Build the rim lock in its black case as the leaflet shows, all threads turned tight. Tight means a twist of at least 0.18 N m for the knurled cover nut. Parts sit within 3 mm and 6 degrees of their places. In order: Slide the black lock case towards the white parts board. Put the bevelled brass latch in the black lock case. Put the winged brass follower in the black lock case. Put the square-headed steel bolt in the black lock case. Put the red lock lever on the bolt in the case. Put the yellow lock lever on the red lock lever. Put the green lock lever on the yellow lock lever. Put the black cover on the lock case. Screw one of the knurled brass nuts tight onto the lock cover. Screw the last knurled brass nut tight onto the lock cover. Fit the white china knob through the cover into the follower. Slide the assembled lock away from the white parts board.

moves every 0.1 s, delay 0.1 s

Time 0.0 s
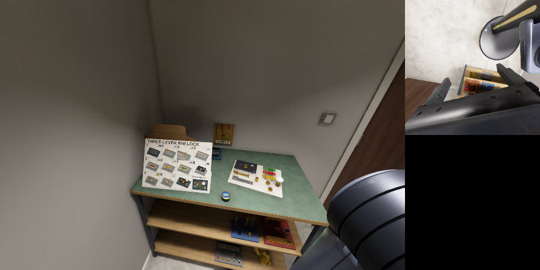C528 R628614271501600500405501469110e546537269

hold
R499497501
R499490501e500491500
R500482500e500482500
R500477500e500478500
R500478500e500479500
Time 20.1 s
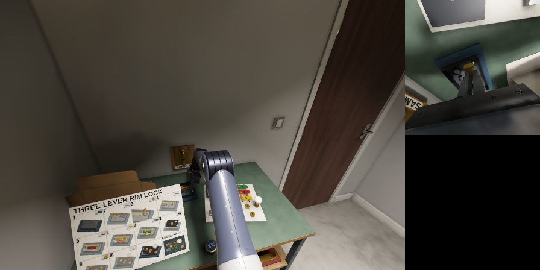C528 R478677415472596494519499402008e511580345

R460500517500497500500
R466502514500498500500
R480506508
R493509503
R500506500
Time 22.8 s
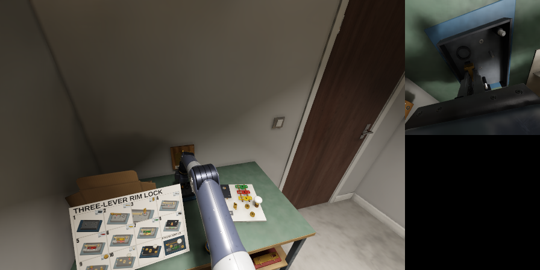C528 R461688422471596493525501403008e501600351

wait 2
R501499500
hold
R501499499
hold
R501499499500500500510
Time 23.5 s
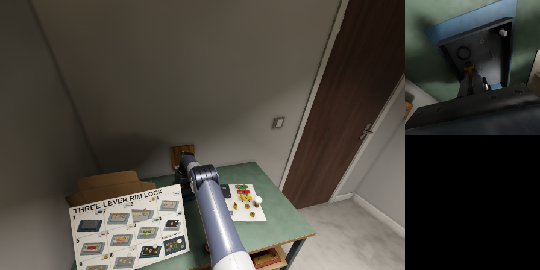C528 R461688422471596493525501403008e501600351

R501499499500500500507
hold
hold
R500498499
R500491499
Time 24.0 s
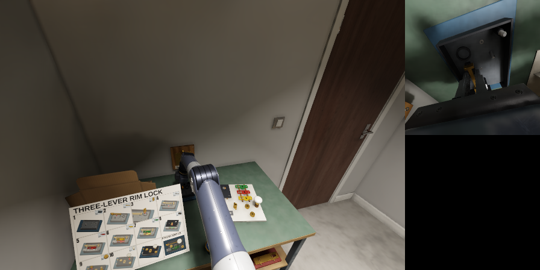C528 R461688422472596493525500403015e501600351

R502482499
R509473497500501499500
R519469493500501498500
R534478487500502497500
R547491482500503496500
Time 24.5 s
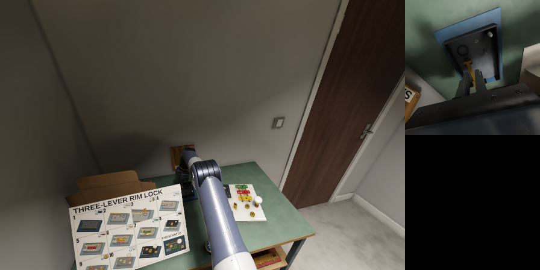C528 R465678421473596494524500403015e503591349

R553498480500504495500
R554499480500504494500
R553499480500504494500
R553499480501504494500
R553499480501504494500
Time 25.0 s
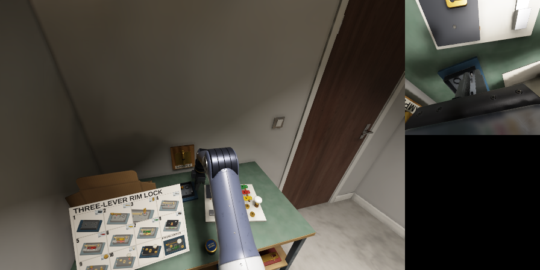C528 R493676411481598496517499401015e515575342

R553499480500504494500
R553500480500504495500
R552500480501504495500
R553499480501504494500
R552499480501503494500
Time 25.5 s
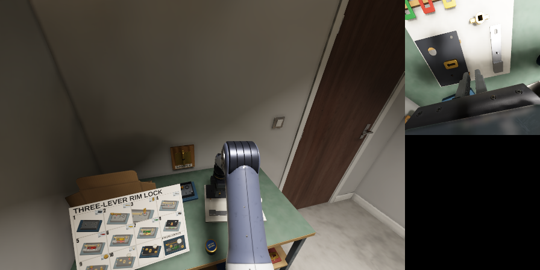C528 R522676400491600498509499400015e527565336

R547500482501503495500
R541502484501503496500
R527506490500502497500
R511510496
hold
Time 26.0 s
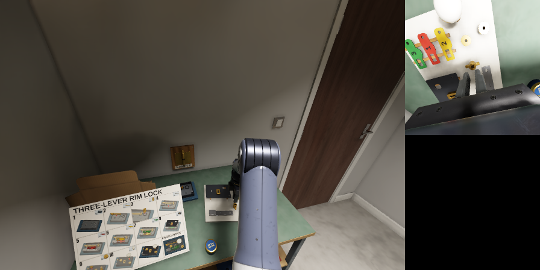C528 R545678392499600500503500400015e536561332

R500502499
hold
hold
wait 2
R499499499
hold
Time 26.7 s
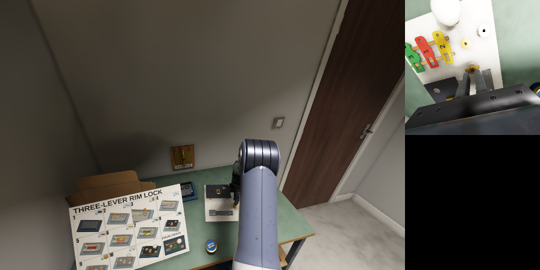C528 R545680391499600500503500400015e537562332

hold
hold
R500499500500500500517
hold
R500500499
hold
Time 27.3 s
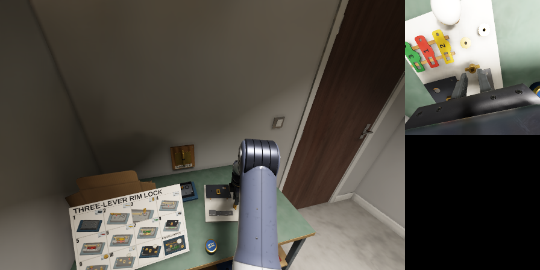C528 R545680391499600500503500400030e537562332

hold
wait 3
R500504499501501499500
R500509499
R500512499
R501513500
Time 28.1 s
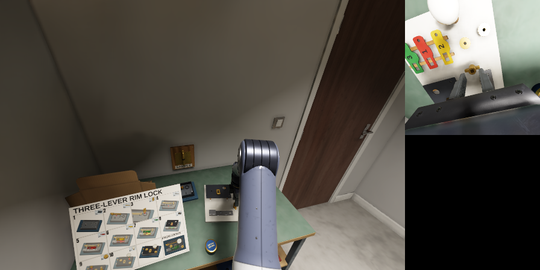C528 R545682391500600500502500400032e536563333

R501512500
R500509499
hold
R500501499
hold
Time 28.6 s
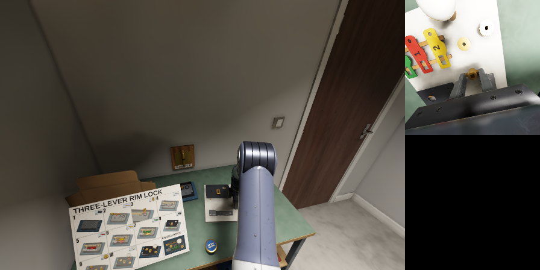C528 R545687391500600500502500400032e537566336

hold
R500499499500500500478
hold
hold
hold
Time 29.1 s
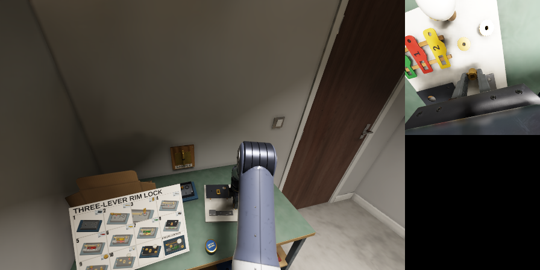C528 R545687391500600500502500400020e537566336

R500498499
R500492499
R498484500
R489476505500499500500
R478472511500498500500
